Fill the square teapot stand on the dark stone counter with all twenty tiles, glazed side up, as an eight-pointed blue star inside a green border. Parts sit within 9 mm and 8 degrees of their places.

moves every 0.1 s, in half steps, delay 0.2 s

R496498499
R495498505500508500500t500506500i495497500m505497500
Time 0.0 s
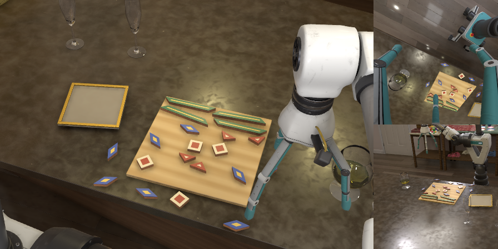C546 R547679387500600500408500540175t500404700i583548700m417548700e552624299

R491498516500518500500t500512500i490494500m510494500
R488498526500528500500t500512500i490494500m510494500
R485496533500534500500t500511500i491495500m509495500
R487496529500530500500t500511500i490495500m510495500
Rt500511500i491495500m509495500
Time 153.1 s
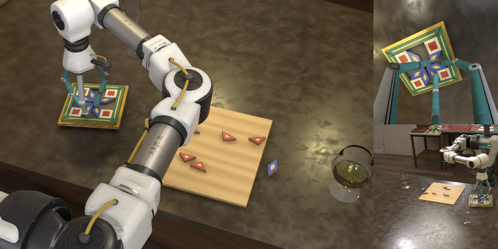C546 R435739499500600500416500445032t500478699i519512699m480512699e500675439

R550470485500492500500m502499500
R583476477500486500500
R611484471500480500500i501499500
R628490466500476500500
R636494464500476500500
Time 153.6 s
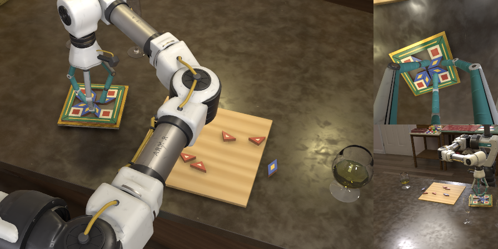C546 R444735497500600500419500441032t500478699i519512699m480511699e510673434

R638498462500476498500
R638498462500476498500
R638498462500474498500
R636498464500474500500
R632500465498476500500
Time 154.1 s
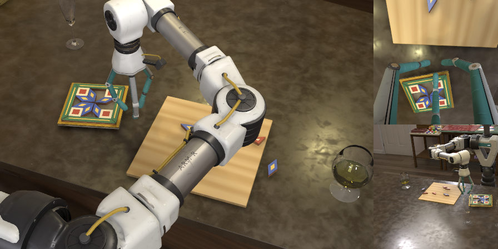C546 R469734490500600500429500429032t500478699i520511699m480511699e527674423

R620502467498476500500
R603506472500476498500
R577510478500478498500
R552512485500484498500
R529512491
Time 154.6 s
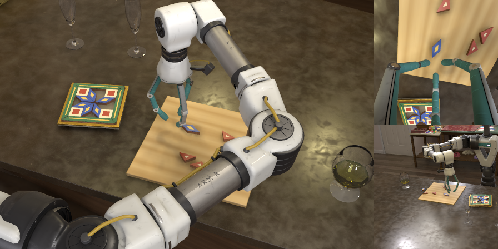C546 R498735483499600500444500417032t500478699i520511699m480511699e542676405

hold
hold
hold
hold
R496506503t500498500i501501500m499501500
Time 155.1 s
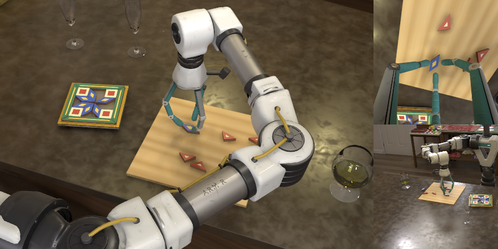C546 R503737482500600500449500414032t500478699i520511699m480511699e544676403

R498516502
R498522502i501501500
R498522502
R498516500
hold
R498504498
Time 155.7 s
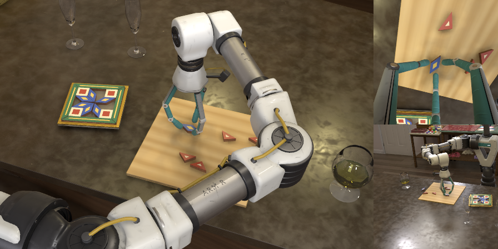C546 R503741482500600500449500414035t500476699i521512700m480512699e544678404

hold
hold
hold
hold
Rt500505500i496498500m504498500
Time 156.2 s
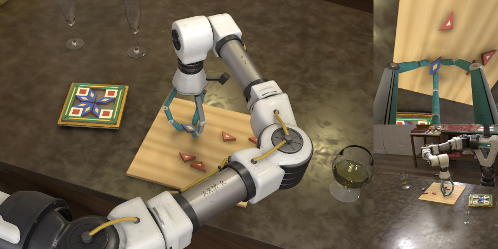C546 R503742482500600500449500414035t500476699i521512700m480512699e544679403

hold
Rt500505500i496498500m504498500
Rt500505500i496497500m504498500
Rt500501500i496497500m504497500
Rt500502499i497498499m502498499
Rt500504498i496497498m504497498
Ri496498498m503498498
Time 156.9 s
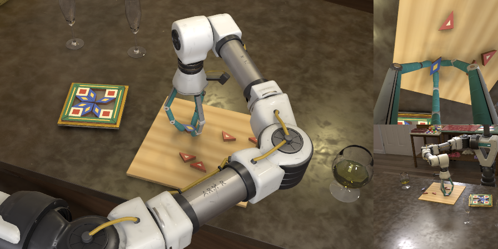C546 R503742482500600500449500414025t500481700i516510700m484510700e544679403

Rt500504499
hold
R496492499
R498484498
R492472501
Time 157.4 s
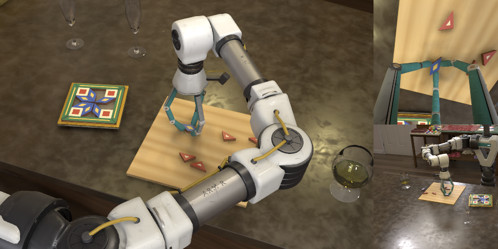C546 R503742482500600500449500414024t500482699i516510699m484510699e544679403

R483462505
R458460513
R429462523500498500500i497496499
R402472529e453482559
R383482537500496498500
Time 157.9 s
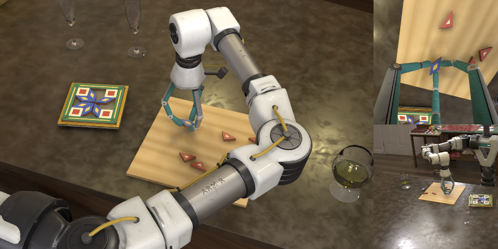C546 R501737483500600500449500414024t500482699i516510699m484509699e543676405

R375490540
R371496541502496500500
R369496541
R369498541502496502500
R371498541
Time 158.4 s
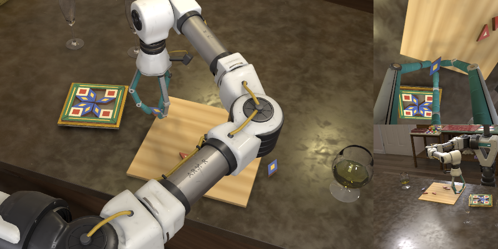C546 R479734490500600499450500413024t500482699i516509699m484510699e530673419

R377502538500496500500
R390504533
R407508528500496500500
R430512520
R454516514
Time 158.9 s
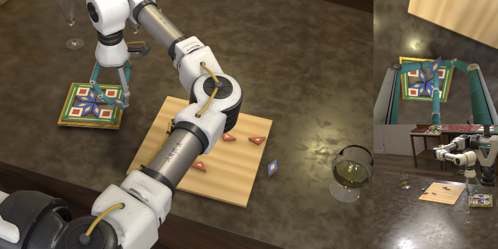C546 R454734499500600500452500412024t500482699i516509699m484510699e512673433

R475514506
R488510502
hold
hold
R498498498
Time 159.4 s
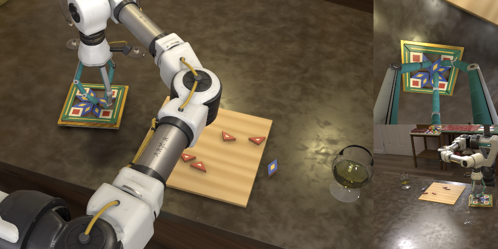C546 R444737502500600500454500411024t500482699i516509699m484510699e505674437

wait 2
R498500498t500503499i496498498m502497499
R498502498
R498504498
R498506498
R498506498i498497499m503498499
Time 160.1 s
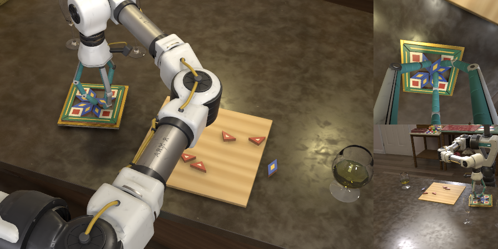C546 R444737502500600500454500411024t500481699i516510699m484509699e505674437

R498506498
hold
hold
hold
R498500500
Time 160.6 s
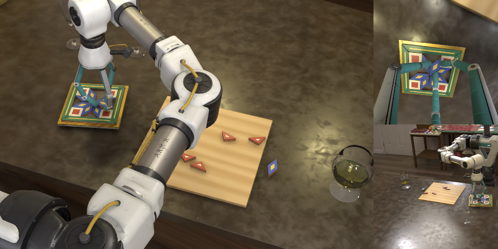C546 R444739502500600500454500411024t500481699i516509699m484509699e505675437

R498500500500498500500
hold
hold
R498498498
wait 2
Rt500502500i499498500m502499500
Rt500500501i500500501m500500501
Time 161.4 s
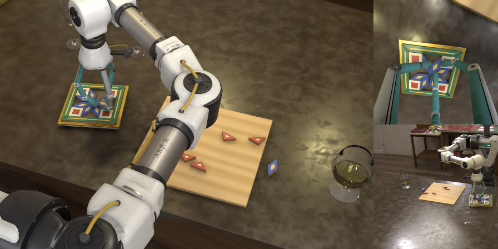C546 R444739502500600500454500411024t500481699i516509699m484509699e505675437

Rt500499500i501501500m499500500
Rt500498499i501501499m498501499
Rt500498499i502501499m498501499
hold
R498494498t500498501
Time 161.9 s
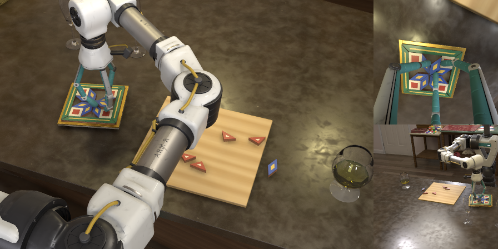C546 R444739502500600500454500411028t500479699i518511699m482510699e505675437

R498488498i501500501m499501501
R505480495500502500500
R518472489500504500500
R543472478500514500500
R571476465500526500500i501500500
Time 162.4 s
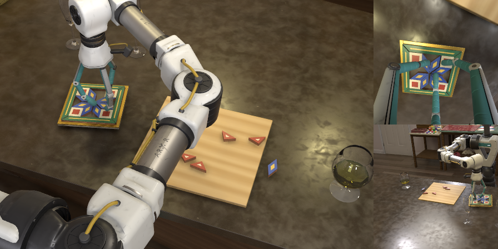C546 R445738502500600500454500411032t500477700i519511699m480511700e505675437

R596484455500538500500
R611490448500546500500
R618494445500548500500
R622496442500548498500
R624498442498548498500
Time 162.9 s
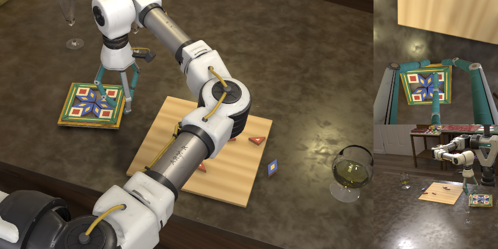C546 R461734494499600500436500423033t500477700i520511700m480512700e518673429

R624498442498548498500
R622498442498548500500
R622498442500546500500
R622498440500546500500
R624498442500546498500
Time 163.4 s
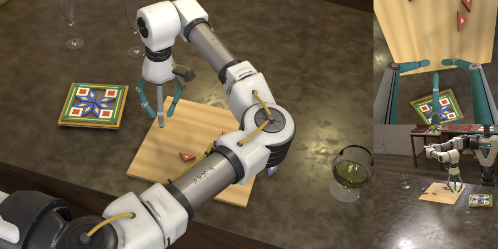C546 R487734483500600500414500449033t500477700i520511700m480512700e537675413

R624498442498548498500e555500407
R622496442498548498500e549498408
R622496442500548500500e545500407
R622496442500548500500e540504406
R622498442500548500500e533504411
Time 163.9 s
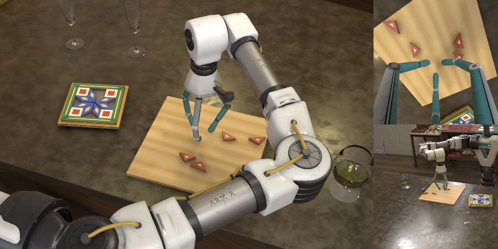C546 R513734471500600500402500481033t500477700i520511700m480512700e550675393

R622498442500548498500
R620500443500546498500
R614504446500546498500
R603508452500548500500
R584516459500548500500
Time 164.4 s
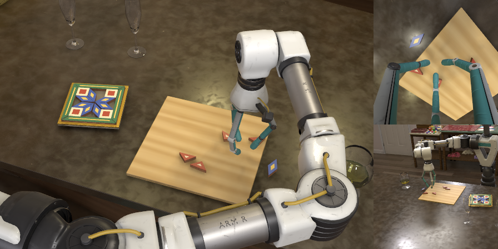C546 R541734458500600500402500518033t500477700i520511700m480512700e558676371

R560520471500542500500
R535524482498528498500
R517518491498516498500
R505510495
R500502498
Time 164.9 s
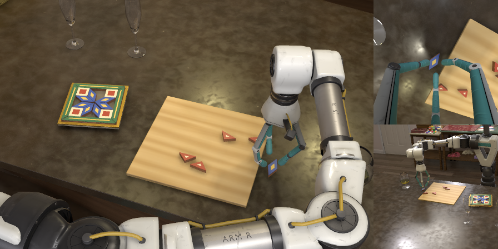C546 R554738452500600500409500542033t500477700i520511700m480512700e559677364

hold
hold
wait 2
R496506499502500500500t500499500i501501500m499501500
R496514501
R496522499502502500500
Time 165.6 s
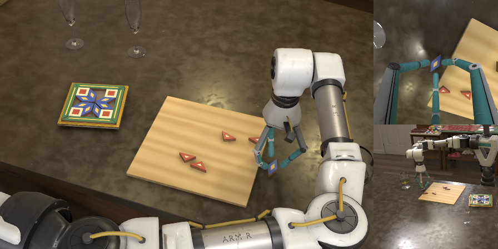C546 R554740452500600500410500543033t500477700i520511700m480512700e559678364

R498520498m499500500
R498516498
R498510498
hold
hold
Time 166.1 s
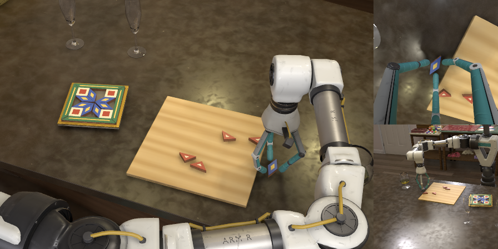C546 R554744452500600500410500544035t500476700i521512700m479512700e559679363

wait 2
Rt500506500i495497500m505497500
hold
Rt500506500m505497500
Rt500502500i495497500m505497500
Rt500504499i496498499m504497499
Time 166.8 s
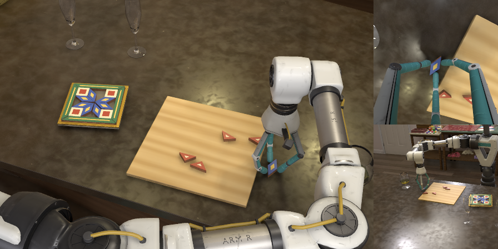C546 R554744452500600501410500544026t500481700i517510700m483510700e559680363

Rt500505498i495497498m505497498
hold
Rt500504499
R498494500m504497498
R498490500
R496482501
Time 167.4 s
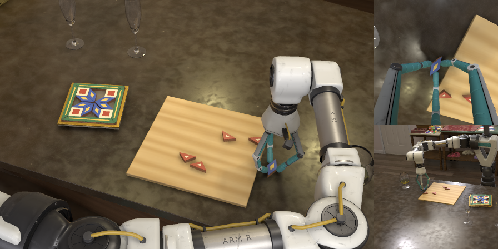C546 R554744452500600501410500544024t500482700i516510700m484510700e559679363

R496476499
R490466502
R483458505
R461454519
R431456534e492480546
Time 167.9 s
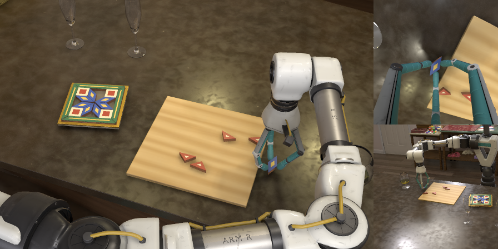C546 R554741452500600501410500544024t500482700i516510699m484509699e559679363

R401466552
R381478561i497496499m503497499
R372488567
R370494567
R368496568
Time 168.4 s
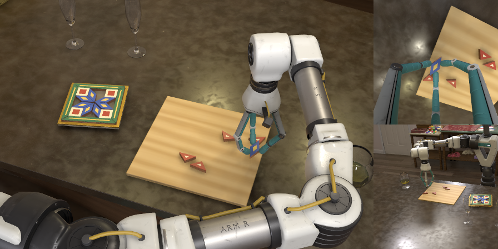C546 R540734460500600501410500544024t500482700i516510700m484509699e557675373

R368498568
R368498568500500502500
R368498568
R368496568
R368496568e432492599
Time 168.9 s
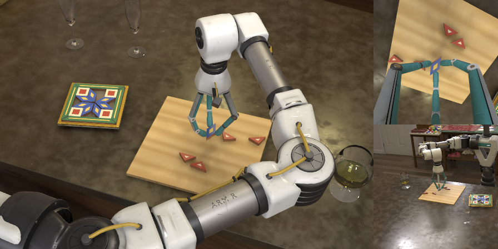C546 R511734476500600500410500544024t500482700i517509700m484509699e547675398

R370498567
R370498567
R369498565
R368496568
R368496568
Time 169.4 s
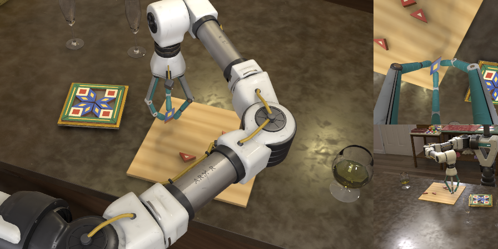C546 R487734488500600500410500544024t500482700i517509700m484509699e535674414

R368498568
R372498567
R375500564
R386502558
R401508550
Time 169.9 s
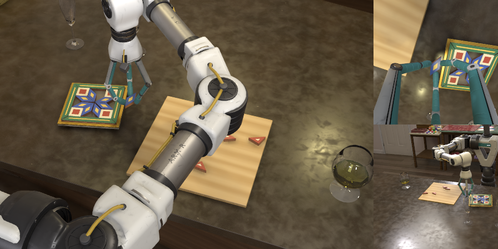C546 R461734503500600500410500544024t500482700i517509700m484509699e514672432

R423512538
R449516523
R471516511
hold
hold
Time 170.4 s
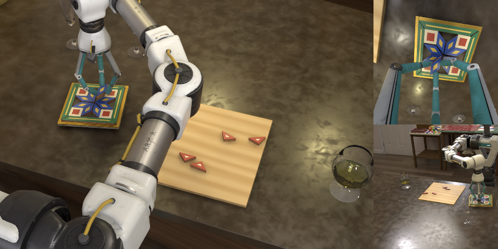C546 R442736513500600500410500544024t500482700i517509700m484509699e495672441

hold
hold
R498500500500504500500
R498502500500506500500
R498506498
R498506498
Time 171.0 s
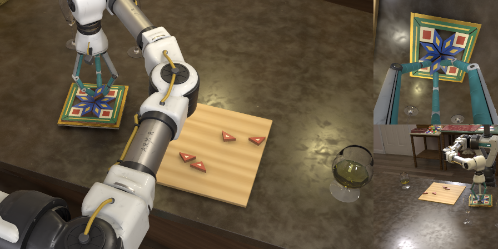C546 R441737513500600500410499544024t500482700i517509700m484509699e494673441

R500506498
R500506498
R498504498500500498500
R498502498
hold
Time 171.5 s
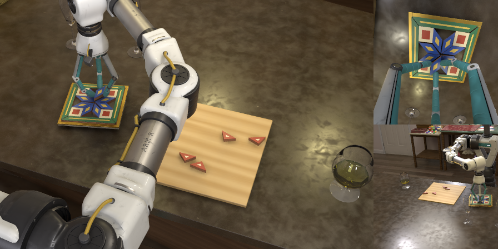C546 R441739514499600500411499546024t500482700i517509700m484509699e494674441

hold
R498500498
R497500496
hold
hold
hold
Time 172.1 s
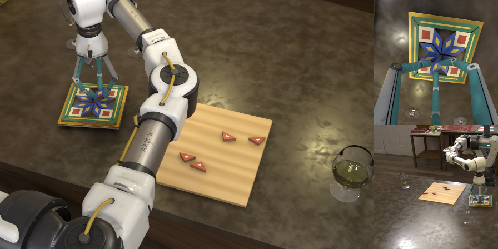C546 R441739513500600500411500546024t500482700i517509700m484509699e494674442

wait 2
Rt500502499i498498499m501499500
Rt500499500i499500500m500500501
Ri501501500m499500500
Rt500498500i502501500m499501499
Rt500498500i503501500m498501499
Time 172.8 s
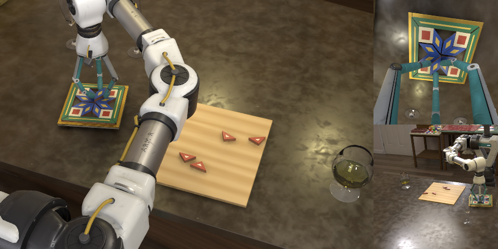C546 R441739513500600500411500546026t500481700i517509700m483510700e494674442

Rt500497500i503501500m498501500
hold
hold
R498494498
R498488498
R493482497
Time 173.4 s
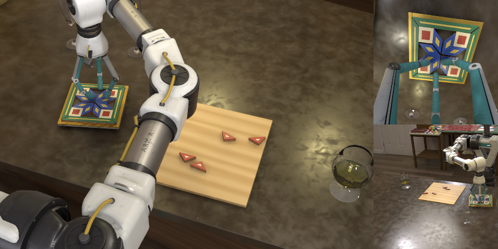C546 R441739513500600500411500546032t500478700i520511700m481511699e494674442

R487482494i499500500
R481486493
R481492493
R485496495
hold
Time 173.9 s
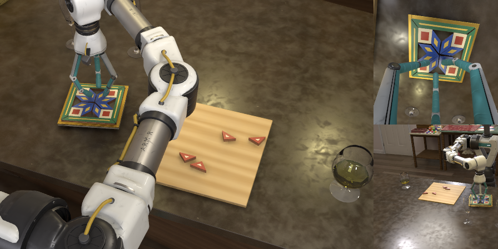C546 R439737513500600500411500546032t500477700i519511699m481511699e493673442

hold
hold
R491498497500498500500t500504500i498499500m502499500
R487498494500492500500t500506500i496498500m504497500
R476498492500478500500t500506500i496498500
R472498489500464500500t500506500i496498500m504497500
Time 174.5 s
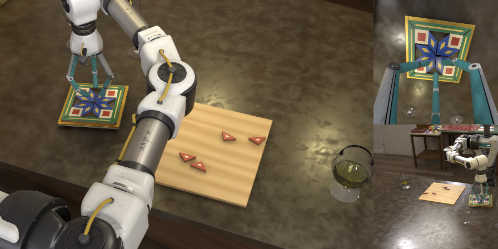C546 R438737512500600500411500546031t500478700i519511699m481511699e492673442

R468498489500454500500t500506500i496498500m504498500
R468498489500452500500t500506500i496498500m504498500
R474498490500462500500t500505500i496497500m504498500
R481498493500476500500i496497500m504498500
R489498496500488500500i499500500m501500500
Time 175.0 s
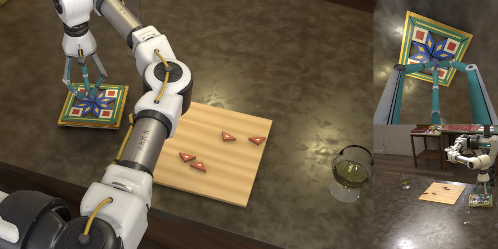C546 R433737511500600500403500525013t500489700i512507699m488507699e490673443

Rt500505498i494497498m506497498
Rt500500499i498499500m502499500
Rt500499500
hold
hold
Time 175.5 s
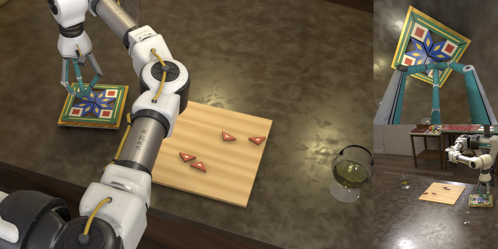C546 R430737510500600500401500514001t500494699i507504699m494504699e489673443

R504492499t500493500i505503500m494503500
R514484500502500498500t500488500i510506500m490506500
R537480502505500495500t500484500i514508500m486508500
R558482504507500495500t500484500i515509500m485509500
R581490508509500492500t500483500i515509500m485509500
R591496511509500492500t500484500i514508500m486508500
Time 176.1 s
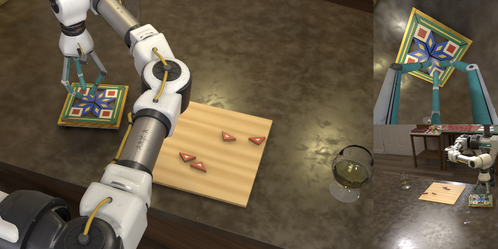C546 R433735510501600501401501514026t500480699i517510699m483510699e491672442

R587500509511500492500t500490500
R572502508509500492500
R551504503507500493500m498501500
R533506502505500495500
R516506501
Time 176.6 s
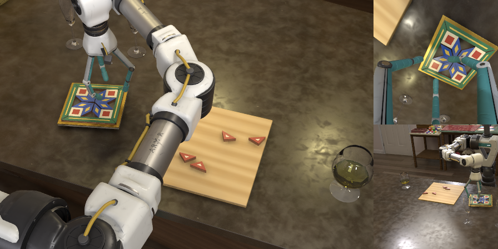C546 R450734513505600508401504514068t500459699i535520699m465520699e502670438

hold
hold
hold
hold
R496506499
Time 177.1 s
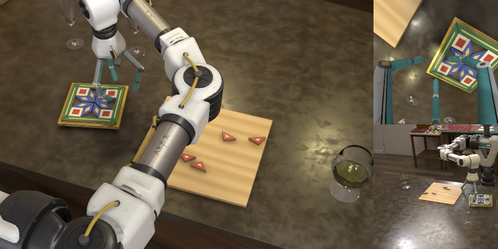C546 R455736513507599510401506514069t500459699i535521699m464521699e505671437

R496516499
R496520499
R498518498
R495510497
R493504493
R491500493
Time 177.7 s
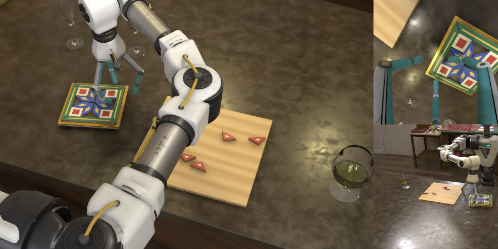C546 R455739513508599510401506514069t500459699i535521699m464521699e505672437

hold
hold
hold
R498496498
R498492498
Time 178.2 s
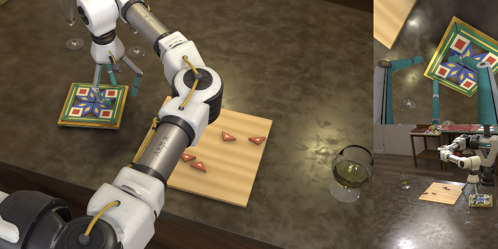C546 R454739513508599510401506514069t500459699i535520699m464521699e505672437

R498480500i501500500
R495472497498500500500
R480472479494500503500
R461480460489500508500
R446488446486500511500
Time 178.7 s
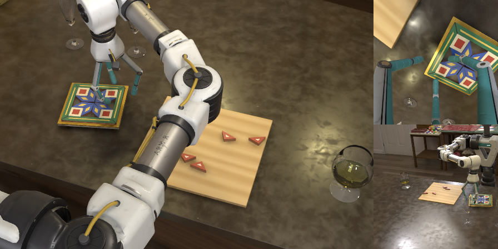C546 R454737513507599510401506514070t500459699i536520699m464521699e505671437

R443494443484500513500
R458496457
R476498476493500505500
hold
hold
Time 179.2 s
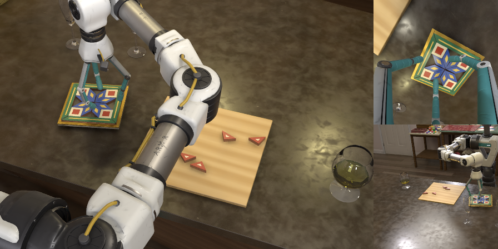C546 R445735503501600501401501514070t500459699i536520699m464521699e505672437

hold
hold
R472502513
R446504528
R422508540
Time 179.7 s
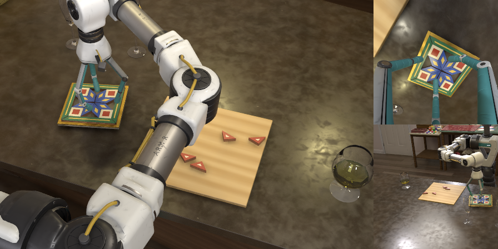C546 R444735502500600500401500514070t500459699i536520699m464521699e504673437

R420510542
R440512531
R468516516
R489518504
R500516500502502500500
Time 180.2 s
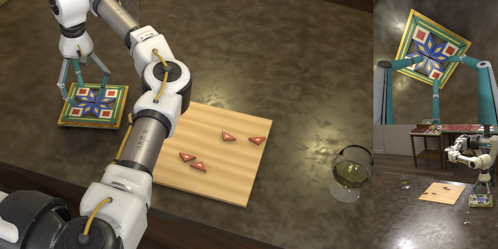C546 R431737509500600499401500514070t500459699i536520699m464521699e490673443

R501510496502510500500
R503504493500518500500
R503500493500516500500
R501500496500510500500
R500494498
